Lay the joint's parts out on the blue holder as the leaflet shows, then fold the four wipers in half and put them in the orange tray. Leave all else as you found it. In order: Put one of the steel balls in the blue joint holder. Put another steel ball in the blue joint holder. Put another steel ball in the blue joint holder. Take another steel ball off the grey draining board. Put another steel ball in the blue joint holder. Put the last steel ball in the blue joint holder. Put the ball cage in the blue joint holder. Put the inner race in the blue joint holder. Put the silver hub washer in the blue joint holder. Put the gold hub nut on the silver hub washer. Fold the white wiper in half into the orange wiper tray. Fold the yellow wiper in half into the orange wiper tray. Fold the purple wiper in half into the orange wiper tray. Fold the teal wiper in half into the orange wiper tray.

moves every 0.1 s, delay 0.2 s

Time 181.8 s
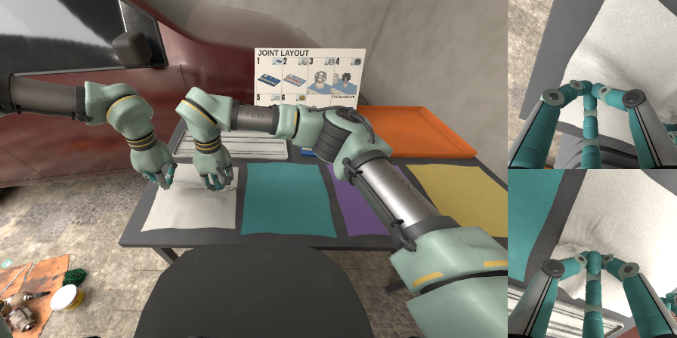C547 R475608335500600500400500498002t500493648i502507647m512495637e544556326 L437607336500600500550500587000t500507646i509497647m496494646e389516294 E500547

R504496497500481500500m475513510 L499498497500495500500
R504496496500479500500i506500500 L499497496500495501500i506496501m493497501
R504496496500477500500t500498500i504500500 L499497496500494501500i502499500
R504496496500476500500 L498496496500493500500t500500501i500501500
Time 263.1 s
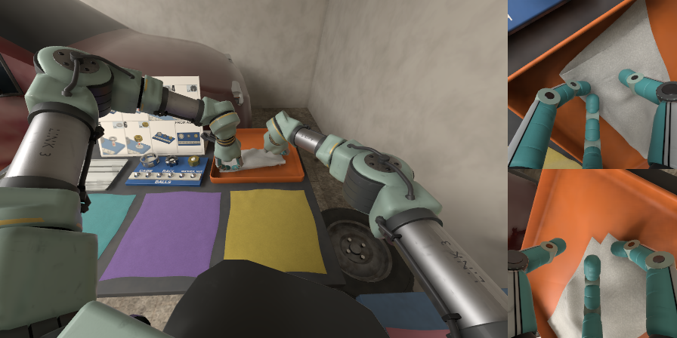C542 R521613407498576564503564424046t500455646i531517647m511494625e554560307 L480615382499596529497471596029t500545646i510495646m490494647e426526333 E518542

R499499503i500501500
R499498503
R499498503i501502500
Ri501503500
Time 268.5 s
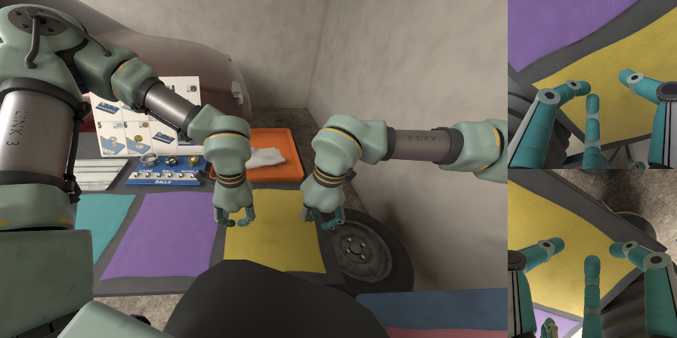C542 R538605318500600499503499400041t500452646i527515647m507496632e602538291 L489605318500600499497501600029t500545646i510495646m490494647e428514329 E518542

Ri489494498m495503505
Ri489494498m495503505
Rm496503504
Rm496502504
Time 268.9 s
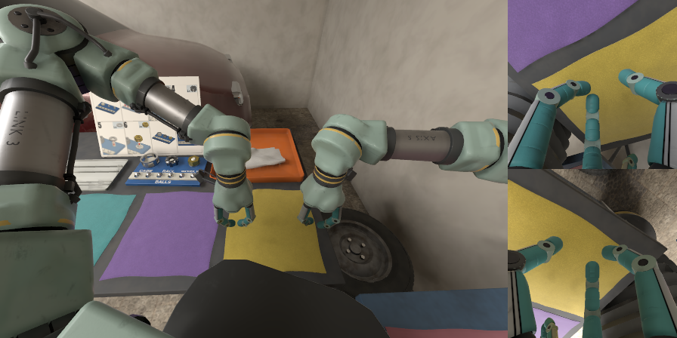C542 R538605318500600499503499400034t500451646i518510649m495503642e602538291 L489605318500600499497501600029t500545646i510495646m490494647e428514329 E518542

Ri498499499
hold
hold
Lt500504500
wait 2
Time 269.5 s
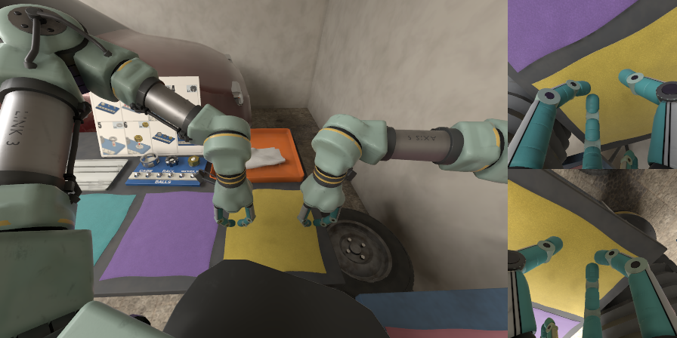C542 R538605318500600499503499400032t500451646i510506646m490506647e602538291 L489605318500600499497501600029t500545646i510495646m490494647e428514329 E518542

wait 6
R500503499 L500502499
R500507500 L500506499
R501512500 L500512499
R501516500500500499500 L500516499
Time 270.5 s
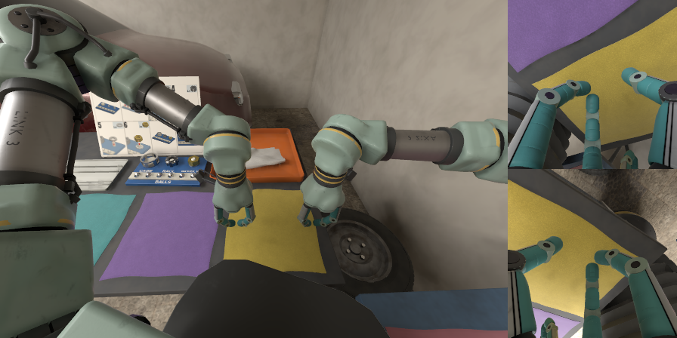C542 R538605318500600499503499400032t500451646i510506646m490506647e602538291 L489605318500600499497501600032t500548646i510495646m490494647e428514329 E518542

R501518500 L500519499
R500519499 L500519499500501500500
R500516499 L500517499
R500513499500500500500 L500513499e500514507
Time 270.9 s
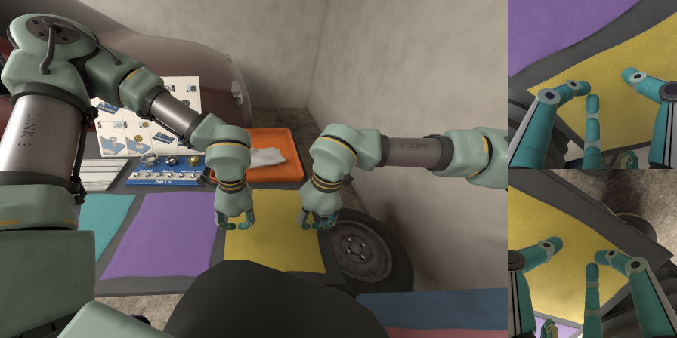C542 R538609318500600499503499400032t500451646i510506646m490506647e602541292 L489609318500600499497501600032t500548646i510495646m490494647e429517331 E518542

R500509499 L500509499
R500507499 L500506499
R500505499 L500505499
R501504499 L500504499
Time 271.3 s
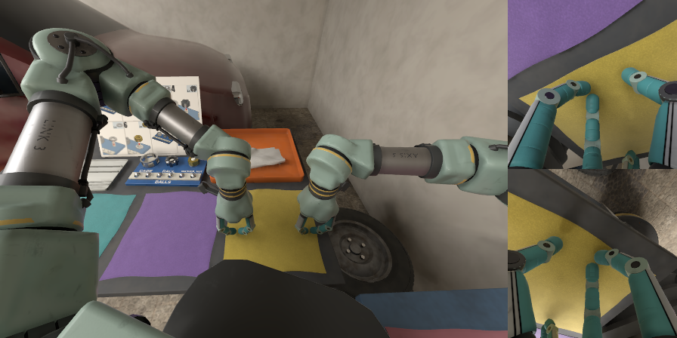C542 R538615318500600498503498400032t500451646i510506646m490506647e602544293 L489615318500600498498502600032t500548646i510495646m490494647e430521333 E518542

L500503499
hold
hold
hold
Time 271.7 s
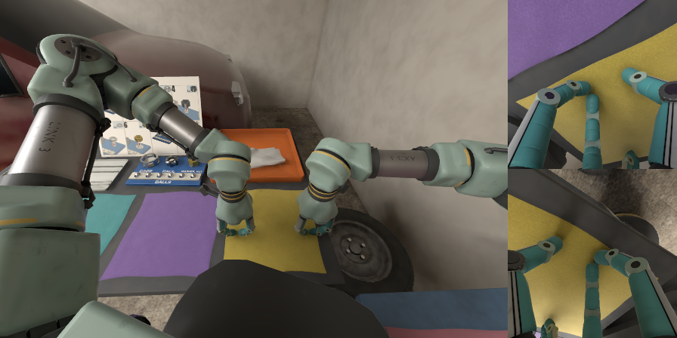C542 R538617318500600498503498400032t500451646i510506646m490506647e602546293 L489617318500600499497501600032t500549646i510495646m490494647e431522334 E518542

Lt500483500
hold
hold
hold
hold
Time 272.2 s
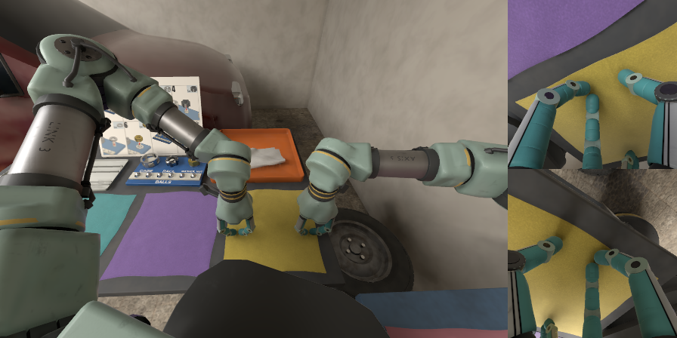C542 R538617318500600498503498400032t500451646i510506646m490506647e602546293 L489617319500600499497501600027t500541647i510494647m490494647e431522334 E518542

hold
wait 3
Rt500517500
hold
hold
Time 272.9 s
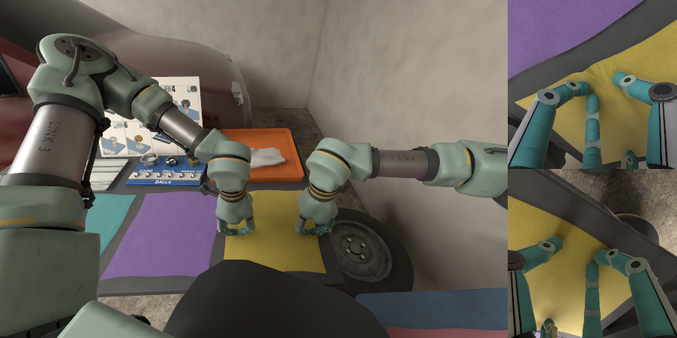C542 R538617318500600498503498400032t500451646i510506646m490506647e602546293 L489617319500600500497500600024t500537647i510493647m490494647e431522334 E518542

hold
hold
hold
hold
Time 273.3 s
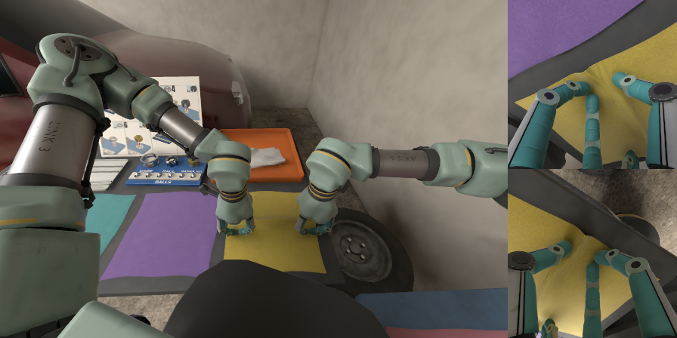C542 R538617319500600499503499400024t500464647i510506646m490506647e602546293 L489617318500600500497500600024t500537647i510493647m490494647e431522334 E518542

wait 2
Lt500486501
hold
Lt500485500
Lt500482497
hold
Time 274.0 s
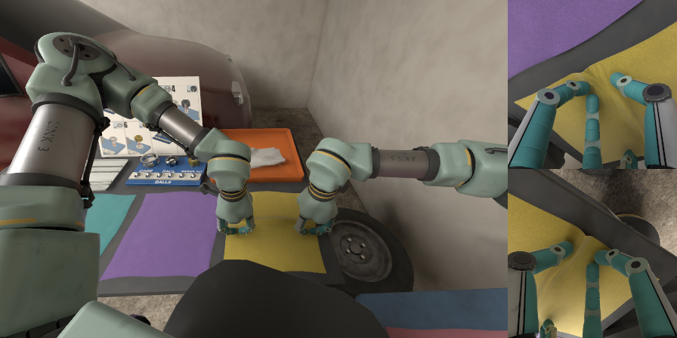C542 R538617319500600499503499400024t500464647i510506646m490506647e602546293 L489616319500600501497499600022t500533650i510494647m490494647e431522333 E518542

hold
hold
hold
hold
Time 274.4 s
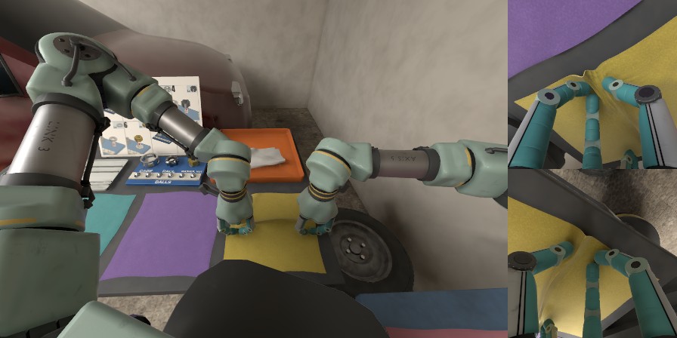C542 R538617319500600499503499400023t500465647i510506646m490506647e602546293 L489616319500600500497500600015t500523648i509494646m490494647e431522334 E518542

Rt500513501
hold
Rt500514500
Rt500516498
hold
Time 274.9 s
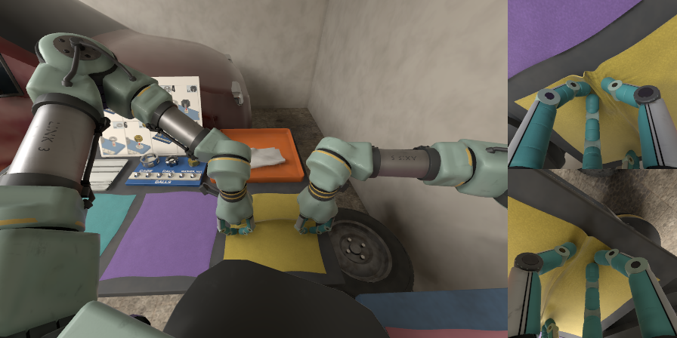C542 R538616319500600500503500400020t500470649i510506646m490506647e602545293 L489616319500600500498500600014t500521648i509494646m490494647e431522333 E518542

hold
hold
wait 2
R500503496500500500500 L499502496500500500500
R500503495501500500500 L499502496501500500500e501508502
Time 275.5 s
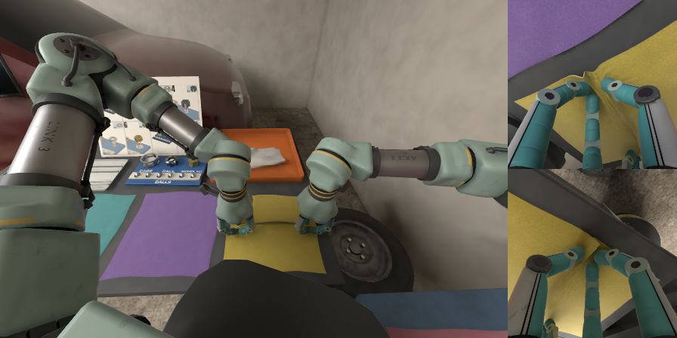C542 R538616319500600500503500400013t500480648i510506646m490506647e602545293 L489616319500600500498500600013t500521648i509494646m490494647e431522333 E518542

Le500507502
hold
hold
hold
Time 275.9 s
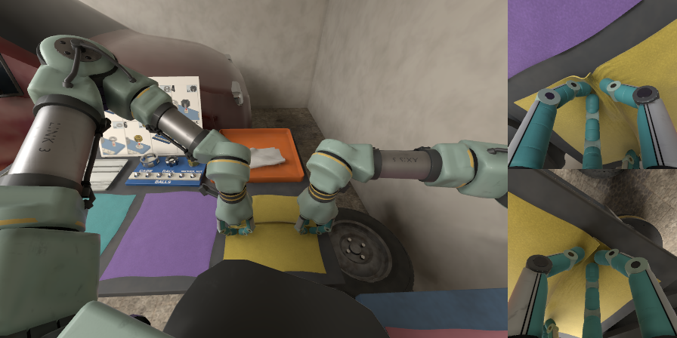C542 R538616319500600502503502400013t500480648i510506646m490506647e602545292 L489617318501600501498499600012t500519647i509494646m490494647e430523334 E518542

hold
Rt500514498i497498501m503498500
hold
Ri497498500
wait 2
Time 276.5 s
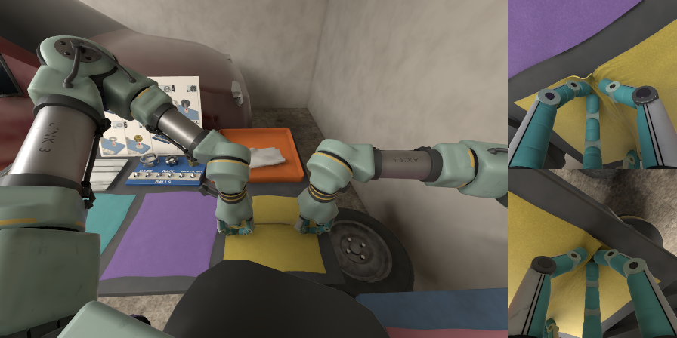C542 R538616319500600502503502400007t500486648i509505648m491505647e602545292 L489617318501600501498499600011t500518647i509494646m490495647e430523334 E518542

Rt500507497
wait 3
Lt500489499i498501500m503501500
hold
hold
Li499502500
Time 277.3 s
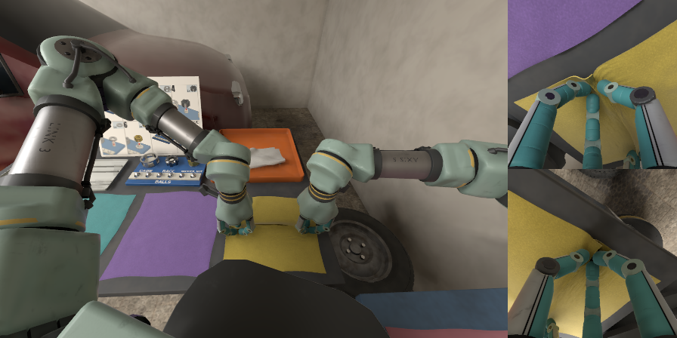C542 R538616319500600502503502400005t500487648i507505647m492505647e602545292 L489616318501600501498499600008t500514647i509494646m490495647e430523334 E518542

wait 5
R501502496 L499501496
R501500496 L499499496
R501498496 L499498496
R501496497 L500495497
R500493498 L500492498t500496498
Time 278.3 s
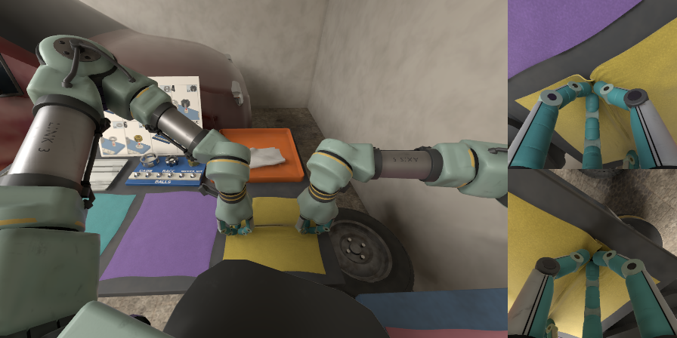C542 R538616319500600502503502400005t500487648i507505647m492505647e602545292 L489616318501600501498499600004t500511648i508495647m491495647e430523334 E518542

R500490499 L500490499
R500487499 L500487500
R500484498 L500485499
R500481499 L501481499
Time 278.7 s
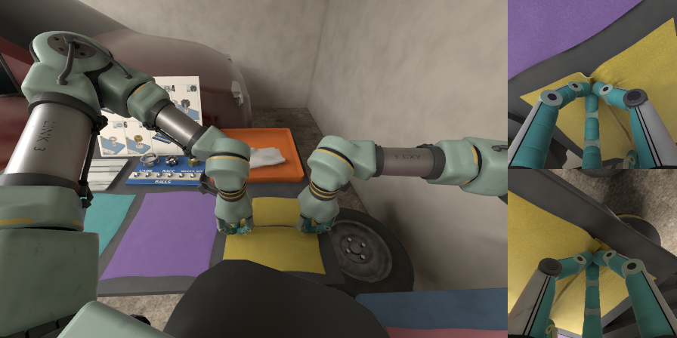C542 R538615318500600501503501400002t500492647i507505647m492505647e602544292 L489615318500600501498499600004t500510647i508495647m491494647e430521333 E518542

R500480499 L501480499
R500485499 L500484499
R500491499
hold
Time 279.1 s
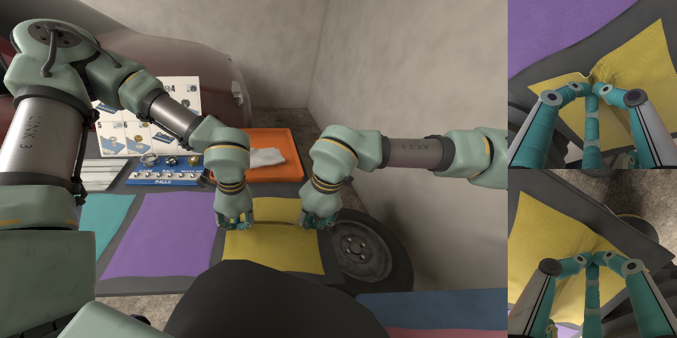C542 R538609318500600501503501400001t500492646i507505647m492505647e602540292 L489608318500600501497499600004t500510647i508495647m491494647e428518331 E518542

hold
hold
hold
Rt500491498i503501499m498501499
hold
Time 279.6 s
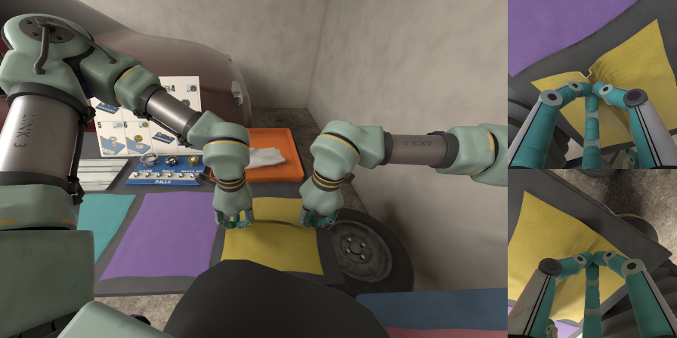C542 R538607318500600501503501400001t500492646i507505647m492505647e602539291 L489607318500600501498499600004t500510647i508495647m491494647e428516330 E518542

Rt500489499m498501500
Rt500484501
Rt500482502
hold
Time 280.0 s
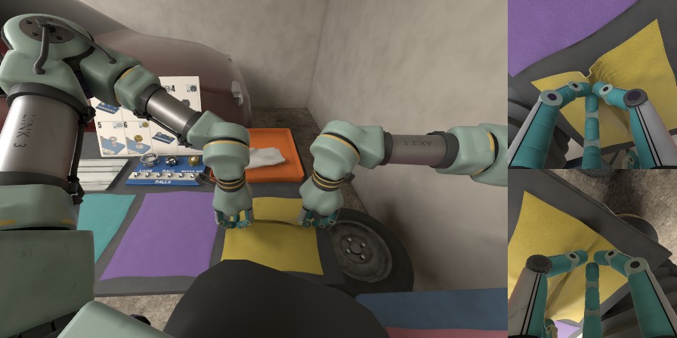C542 R538607318500600501503501400010t500484645i510506646m491505646e602539291 L489607318500600501498499600004t500510647i508495647m491494647e428516330 E518542

hold
hold
hold
R500503498 L501503499
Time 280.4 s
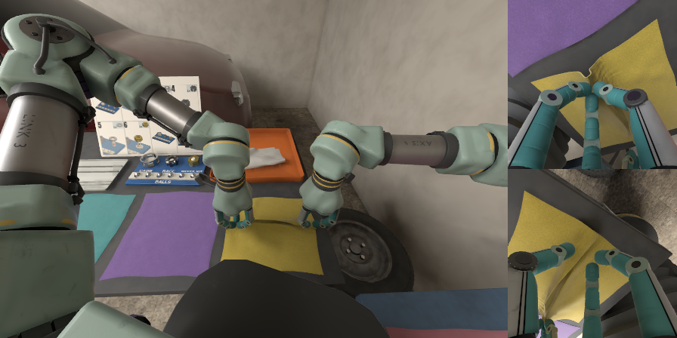C542 R538607318500600501503501400022t500466647i510506646m490506647e602539291 L489607318500600501498499600004t500510647i508495647m491494647e428516330 E518542

R500507498 L501508499e503510505
R501511497 L500514499e504514507
R501513498499500500500 L500517499499499501500e505515508
R500513498 L500516499e506513507
R500512498 L500514499
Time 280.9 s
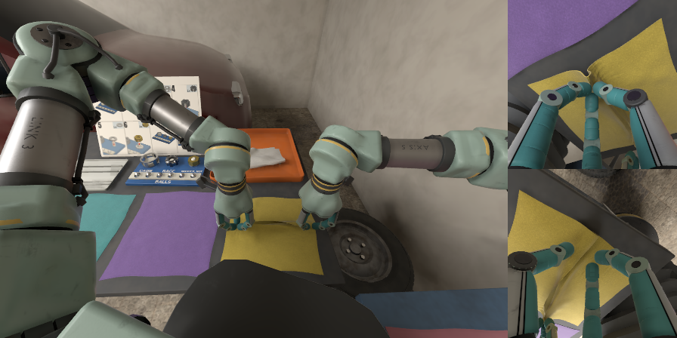C542 R538610318500600501503501400022t500466647i510506646m490506647e602540292 L489610318500600501497499600004t500510647i508495647m491494647e428518332 E518542

R500507498 L500508499500500500500
R500503498
hold
hold
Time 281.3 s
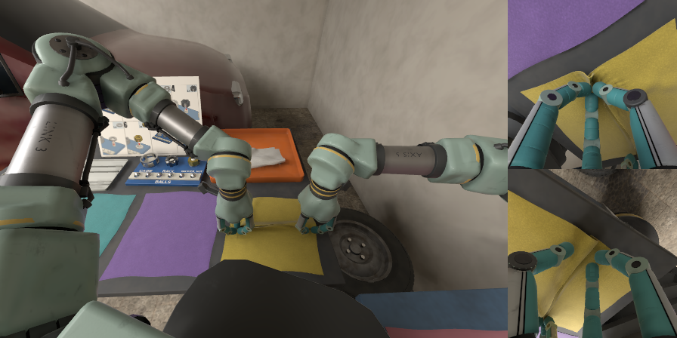C542 R538614318500600500503500400022t500466647i510506646m490506647e602543292 L489615318499600500497500600003t500509647i508494647m492494647e430522333 E518542

hold
Lt500509498i502500500m498500500
hold
Lt500511499
Lt500516502
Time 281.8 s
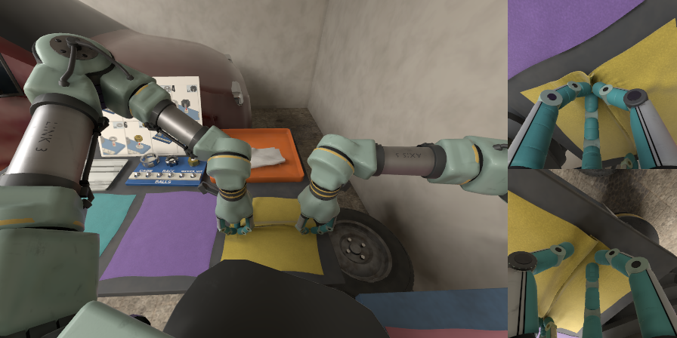C542 R538614318500600500503500400022t500466647i510506646m490506647e602544292 L489615318500600500497500600004t500509647i508494647m492494647e430522333 E518542

Lt500516502
hold
Lt500506500
hold
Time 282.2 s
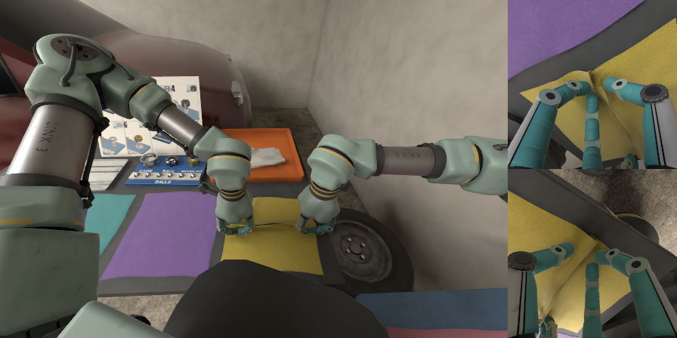C542 R538614317500600500503500400022t500466647i510506646m490506647e602544292 L489615318500600500497500600018t500528646i510494647m490494647e430522333 E518542

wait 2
R499503499 L500501498
R498507498499500501500 L499503497499500500500
R498509498 L499505497
R499508498 L499506498
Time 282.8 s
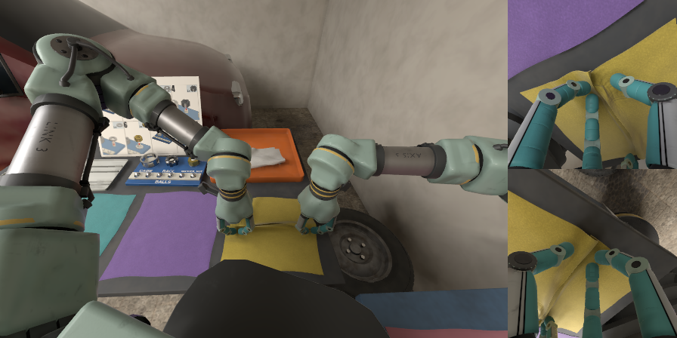C542 R538614318500600500503500400022t500466647i510506646m490506647e602544292 L489615318500600500497500600022t500534646i510494647m490494647e430522333 E518542

R500504499 L500504499
hold
hold
Lt500511500
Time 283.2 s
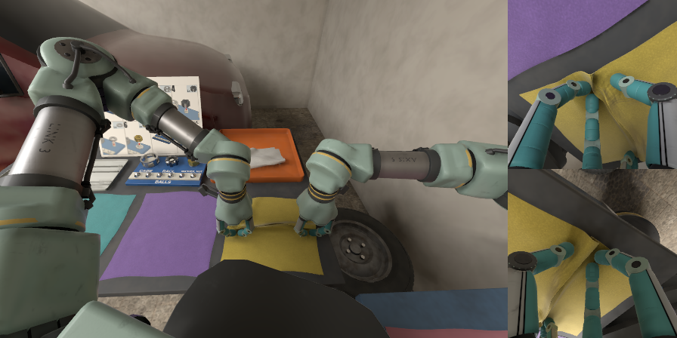C542 R538617317500600499503499400022t500466646i510506646m490506647e602546293 L489617318500600499497501600022t500534646i510495647m490494647e430523334 E518542

Lt500524501
Lt500525500
R500502499
hold
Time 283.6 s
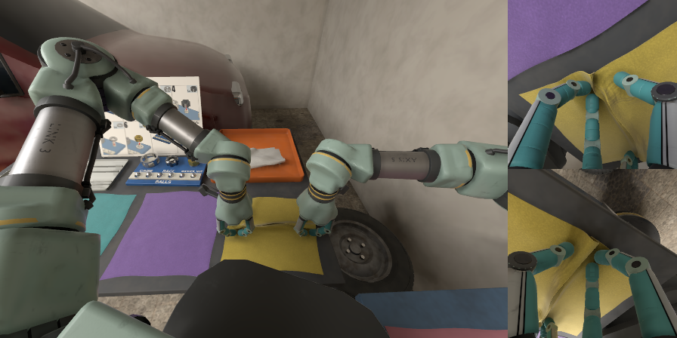C542 R538616315499600499503499400022t500466646i510506646m490506647e602545291 L489616315500600499497501600027t500542647i510495647m490494647e430523332 E518542

hold
hold
hold
hold
Rt500477500
